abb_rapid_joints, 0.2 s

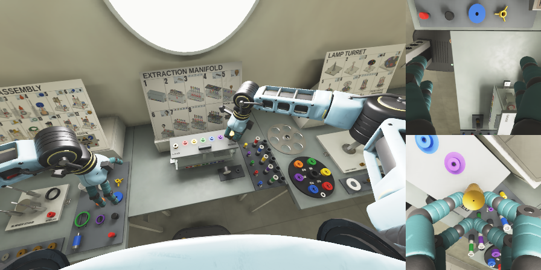R joints 81 42 -99 94 -98 75 -82, 486 -175 172, 0 0 -100, 72 -70 0, 19, tips 18 -17 130, 19 18 131, -19 5 127, -19 -6 127. L joints 106 84 -124 140 -103 77 62, 314 275 219, 0 -1 -100, 100 10 0, 112, tips 19 66 131, 19 -66 131, -19 -66 131, -19 66 131. Torso joints 828. Base. Head -5 55. Camera 126 -6 717, 57 -5 -82, -9 -100 0
T_ROB_R: MoveAbsJ [80.6,41.5,-99.2,94.1,-98.4,75.3,-81.6], vmax, fine, tool0;
T_ROB_R: g_MoveTo 18.8;
T_ROB_R: Set_thumb [18.4,-16.9,130.2];
T_ROB_R: Set_index [18.6,18.1,130.7];
T_ROB_R: Set_middle [-18.6,5.0,126.5];
T_ROB_R: Set_ring [-18.6,-6.1,126.7];
T_ROB_L: MoveAbsJ [105.6,84.1,-123.8,139.6,-103.2,76.6,62.3], vmax, fine, tool0;
T_ROB_L: g_MoveTo 111.7;
T_ROB_L: Set_thumb [18.9,65.9,131.5];
T_ROB_L: Set_index [18.6,-65.7,131.1];
T_ROB_L: Set_middle [-18.6,-65.6,131.2];
T_ROB_L: Set_ring [-18.6,66.0,131.0];
Set_torso [827.8];
Set_base [0.0,0.0,0.0];
Set_head [-5.1,55.1];

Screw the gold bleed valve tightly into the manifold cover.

T_ROB_R: MoveAbsJ [79.0,40.9,-97.3,95.4,-99.7,76.5,-40.2], vmax, fine, tool0;
T_ROB_R: g_MoveTo 4.3;
T_ROB_R: Set_thumb [18.5,-1.1,123.9];
T_ROB_R: Set_index [18.6,-7.7,118.7];
T_ROB_R: Set_middle [-18.6,-7.9,119.1];
T_ROB_R: Set_ring [-18.6,7.0,119.5];
T_ROB_L: MoveAbsJ [105.6,84.1,-123.8,139.7,-103.3,76.7,62.4], vmax, fine, tool0;
T_ROB_L: Set_thumb [18.9,65.8,131.5];
T_ROB_L: Set_index [18.6,-65.3,131.9];
T_ROB_L: Set_middle [-18.6,-65.2,132.0];
T_ROB_L: Set_ring [-18.6,65.8,131.2];
Set_base [-0.2,0.1,0.0];
Set_head [-5.3,55.0];
